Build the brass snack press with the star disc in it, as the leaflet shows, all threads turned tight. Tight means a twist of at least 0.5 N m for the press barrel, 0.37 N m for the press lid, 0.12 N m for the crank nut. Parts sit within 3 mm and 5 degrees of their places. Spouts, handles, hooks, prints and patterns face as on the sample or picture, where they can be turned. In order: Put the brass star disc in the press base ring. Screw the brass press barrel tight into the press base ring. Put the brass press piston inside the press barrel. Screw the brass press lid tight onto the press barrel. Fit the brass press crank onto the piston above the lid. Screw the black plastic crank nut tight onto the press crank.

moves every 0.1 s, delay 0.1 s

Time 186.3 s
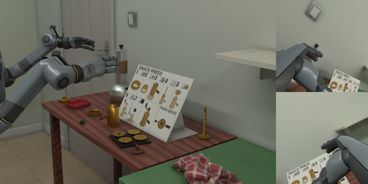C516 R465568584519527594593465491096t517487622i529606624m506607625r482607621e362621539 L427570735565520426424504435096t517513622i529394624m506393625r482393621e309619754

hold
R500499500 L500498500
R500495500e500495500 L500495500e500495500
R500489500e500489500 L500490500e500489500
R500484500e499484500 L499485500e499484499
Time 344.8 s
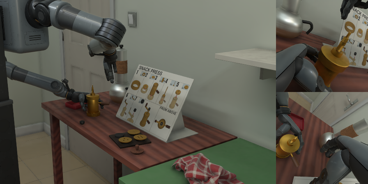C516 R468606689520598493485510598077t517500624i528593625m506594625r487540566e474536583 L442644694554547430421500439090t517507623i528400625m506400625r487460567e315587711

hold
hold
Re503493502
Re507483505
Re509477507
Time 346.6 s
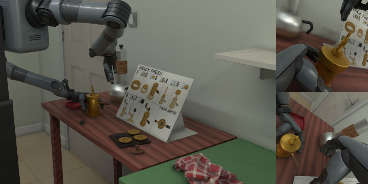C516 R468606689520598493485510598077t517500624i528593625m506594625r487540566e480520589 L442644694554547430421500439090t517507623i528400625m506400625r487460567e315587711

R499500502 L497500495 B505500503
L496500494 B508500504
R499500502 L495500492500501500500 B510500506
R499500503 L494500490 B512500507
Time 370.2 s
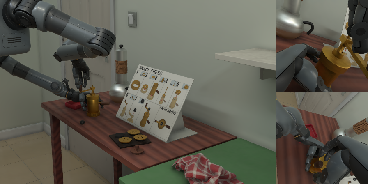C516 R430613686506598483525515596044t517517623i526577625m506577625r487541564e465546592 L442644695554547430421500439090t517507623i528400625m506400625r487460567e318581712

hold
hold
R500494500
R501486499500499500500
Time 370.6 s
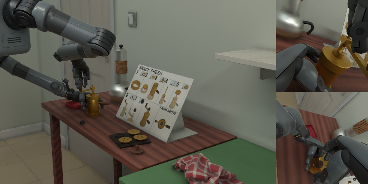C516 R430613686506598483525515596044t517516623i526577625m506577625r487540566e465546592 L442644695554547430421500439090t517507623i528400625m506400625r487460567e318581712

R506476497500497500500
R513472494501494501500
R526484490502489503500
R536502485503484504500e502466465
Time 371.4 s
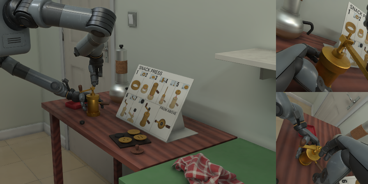C516 R450608677503600491490509599044t517516623i526577625m506577625r487540566e466526576 L442644695554547430421500439090t517507623i528400625m506400625r487460567e317581712

R497526475505484502500
R478529473504486501500
R465530474502489501500
R462531478501492501500
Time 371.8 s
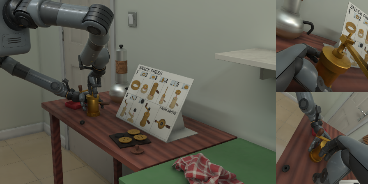C516 R447619666502600498468502595044t517516623i526577625m506577625r487540566e464524570 L442644695554547430421500439090t517507623i528400625m506400625r487460567e317581712

R467535484501495501500
R475536489501496501500
R486529493
R495519497
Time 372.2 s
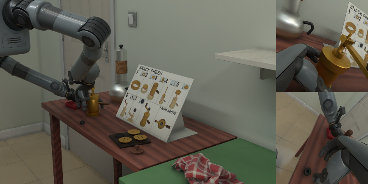C516 R434634660501600499460501592044t517516623i526577625m506577625r487540566e461535567 L441644695554547430421500439090t517507623i528400625m506400625r487460567e317581712

R499510500
hold
hold
hold
R500506500t500502500i500499500m500499499 L498500499t500494500i500505500m500505500
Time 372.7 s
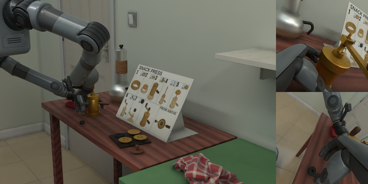C516 R433638659501600499460501592044t517516623i526577625m506577625r487540566e460539568 L442644695554547430421500439090t517507623i528400625m506400625r487460567e317581712

R500514500t501508500i500496500m500496499r500500499 L497500498499500500500
R500522499t500502500i500499500m500499500r500500501 Lt500495500i500504500m500505500
R500526499t500508499i500496499m500496499r500500499 Lt500494500i500504500m500505500
R500522500t500497500i500501500m500500501r500500501 Lt500494500i500504500m500505500
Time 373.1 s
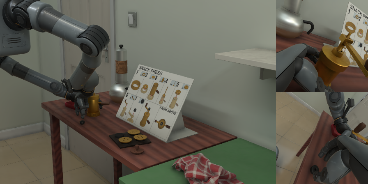C516 R434644659501600499461501592037t517521623i526575625m506575624r487540566e459543569 L441644695554547430421499439079t517501623i528405625m506405625r487460567e317581712

R500514500i500501500 Lt500494500i500504500m500505500
R500507500 Lt500495500i500504500m500505500
Rm500501500 Lt500495500i500504500m500505500
Lt500495500i500504500m500505500
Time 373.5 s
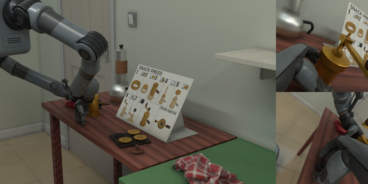C516 R433651659501600499460501592040t517519623i526575624m506575625r487540567e458547570 L441644695554547430421499439067t517494623i527411625m506411625r487460567e317581712

Lt500495500i500504500m500505500
Lt500496500i500504500m500505500
Lt500501500i500504500m500505500
Li500505500m500505500
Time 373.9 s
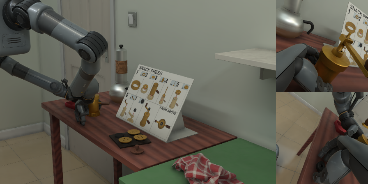C516 R434651659501600499460501592040t517518623i526575624m506575625r487540567e458547570 L441644695554547430421499439056t517489623i527416625m506418625r487460567e317581712

Rt500502500i500498500m500497499 Li500505500m500499500
Rt500505500i500496500m500495499 Li500505500m500499500
Ri500496500m500495500 L499500499t500492500i500503500m500504499
Rt500504500i500496500m500496500 Lt501475496i499511498m500513497r500500498
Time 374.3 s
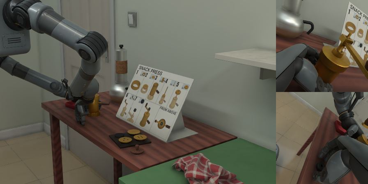C516 R434651659501600499460501592034t517521623i526572624m506572624r487540567e458547570 L441644695554547430421500439055t517491623i527420625m506418625r487460567e317581712

Rt500503500i500496500m500496500 Lt503461491i499519497m500520495r500500497
Rt500503500i500496500m500496500 Lt504458488i498522495m500522493r500500497
Rt499503500i500496500m500496500 Lt504457487i498524495m500524493r500500497
Rt499503500i500496500m500496500 Lr500500497
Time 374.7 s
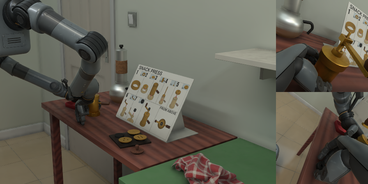C516 R434651659501600499460501592024t517526623i525567624m506566624r487540567e458547570 L441644694554547430421500439050t517487623i526421625m506420624r487460563e317581712

Rt500503500i500496500m500496500 Lr500500497
Rt500503500i500496500m500496500 Lr500500497
Rt500504500i500496500m500496500
Rt500499500i500496500m500501500 Lr500499497
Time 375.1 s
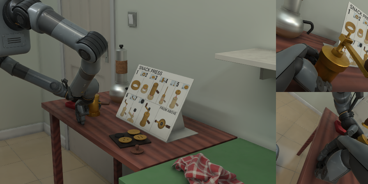C516 R434651659501600499460501592018t517528623i525563624m506563625r487540567e458547570 L441644695554547430421499439050t517487624i526421625m506420624r487460560e317581712

Ri500495500
Rt500503500i500500499m500498500
Rt501509498i500500499m500496499r500500498 Lr500499499
Rm500496499r500500497
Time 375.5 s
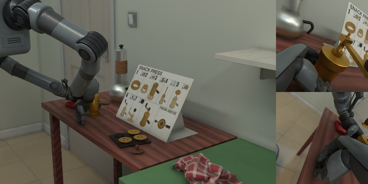C516 R434651659501600499460501592018t516527624i525560624m506562625r487540567e458547570 L441644695554547430421499439050t517487624i526421625m506420624r487459557e317581712

Ri500497499r500500497
Rm500495498r500500497
Rr500500497
Rt500507499r500500497
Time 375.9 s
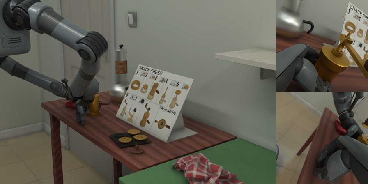C516 R434651659501600499460501592016t517529623i525561624m506562625r487540563e458547570 L441644695554547430421499439050t517487624i526421625m506420624r487458557e317581712

Rr500500497
Rr500500497
R500499500t501508498
R500494500m500495498r500501498
